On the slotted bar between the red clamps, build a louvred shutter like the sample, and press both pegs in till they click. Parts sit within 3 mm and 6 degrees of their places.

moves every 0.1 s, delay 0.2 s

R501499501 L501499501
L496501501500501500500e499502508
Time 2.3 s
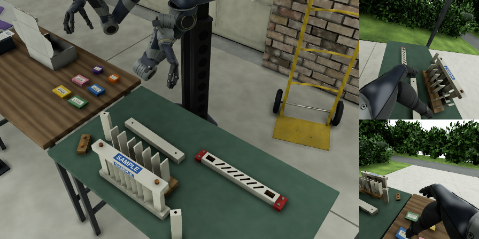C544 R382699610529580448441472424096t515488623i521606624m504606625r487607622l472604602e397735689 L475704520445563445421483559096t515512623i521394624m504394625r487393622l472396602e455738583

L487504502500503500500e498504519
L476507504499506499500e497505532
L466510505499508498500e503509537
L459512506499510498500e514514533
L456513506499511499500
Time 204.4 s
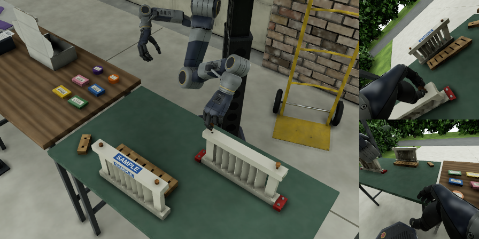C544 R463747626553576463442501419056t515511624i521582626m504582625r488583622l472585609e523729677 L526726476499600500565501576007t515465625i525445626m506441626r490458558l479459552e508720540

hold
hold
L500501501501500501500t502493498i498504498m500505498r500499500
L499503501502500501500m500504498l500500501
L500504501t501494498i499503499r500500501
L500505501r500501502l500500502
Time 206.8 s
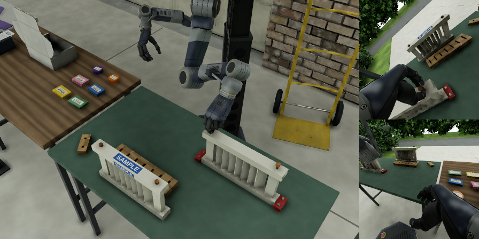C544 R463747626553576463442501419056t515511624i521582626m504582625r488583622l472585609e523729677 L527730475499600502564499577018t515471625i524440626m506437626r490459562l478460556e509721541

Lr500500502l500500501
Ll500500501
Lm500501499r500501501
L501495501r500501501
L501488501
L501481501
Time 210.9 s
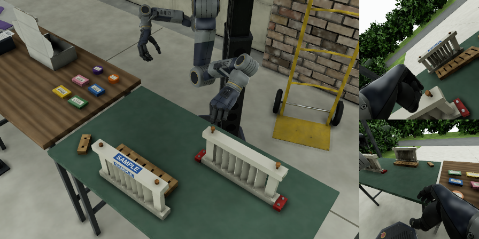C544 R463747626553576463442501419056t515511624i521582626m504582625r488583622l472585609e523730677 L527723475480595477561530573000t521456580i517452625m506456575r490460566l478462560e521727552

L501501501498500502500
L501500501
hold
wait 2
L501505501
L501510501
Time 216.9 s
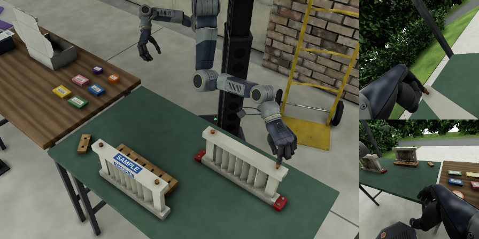C544 R463747626553576463442501419056t515511624i521582626m504582625r488583622l472585609e523730677 L580729431513593465469538587000t521456580i517452625m506456575r490460566l478462560e523717530

L501509501
L501510501
L501512501i500502499
L501513502
L501515501i500503499
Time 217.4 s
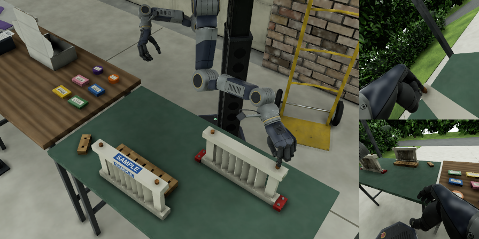C544 R463747626553576463442500419056t515511624i521582626m504582625r488583622l472585609e523729677 L580731431513592464469539587000t521456580i517451625m506456575r490460566l478462560e523717531

L501515501i499500500
L501514501
Li500502499
L501514501
Li500502500
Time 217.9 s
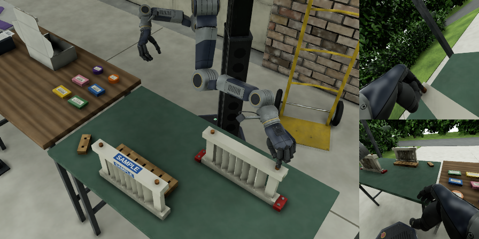C544 R463747627553576462442500419056t515511624i521582626m504582625r488583622l472585609e523729677 L580733431513592463469539586000t521456580i517451625m506456575r490460566l478462560e523718532

L501514501i499500500
Li500501500
L501511501i500503499
L501502501
L501491501
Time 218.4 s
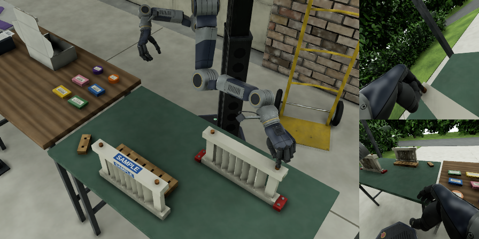C544 R463747627553576462442500419056t515511624i521582626m504582625r488583622l472585609e523730677 L580733431513592463469540586000t521456580i517452625m506456575r490460566l478462560e523718532

L500481504
L497474509i499500500
L493474519i500498501
L490476528
L488476534
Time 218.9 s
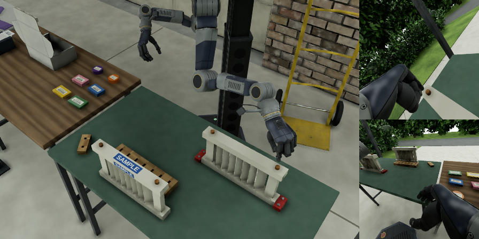C544 R463747626553576463442501419056t515511624i521582626m504582625r488583622l472585609e523730677 L579725434513593465469537587000t521456580i517454624m506456575r490460566l478462560e523717531

L487475536
L488477535
L489480531
L492484524
L494489516
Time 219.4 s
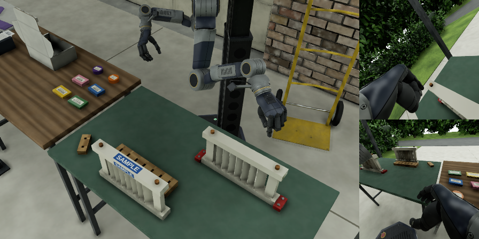C544 R463747626553576463442501419056t515511624i521582626m504582625r488583622l472585609e523730677 L572713451513593464469538587000t521456580i518453624m506456575r490460566l478462560e520721538

L497495509
L500498503
hold
hold
hold
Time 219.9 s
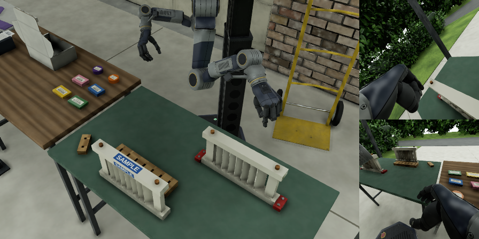C544 R463747626553576463442501419056t515511624i521582626m504582625r488583622l472585609e523730677 L570709457513593465469537587000t521456580i518453624m506456575r490460566l478462560e519723540

hold
hold
hold
hold
hold
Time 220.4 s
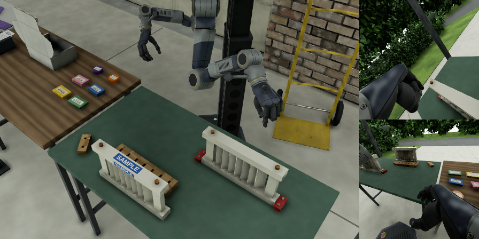C544 R463747626553576463442501419056t515511624i521582626m504582625r488583622l472585609e523730677 L570709457513593465469537587000t521456580i518453624m506456575r490460566l478462560e519722540

hold
hold
hold
hold
hold
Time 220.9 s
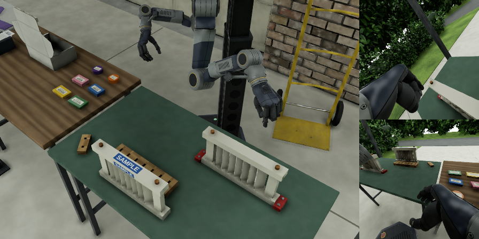C544 R463747626553576463442501419056t515511624i521582626m504582625r488583622l472585609e523730677 L570709457513593465469537587000t521456580i518453624m506456575r490460566l478462560e519722540

done
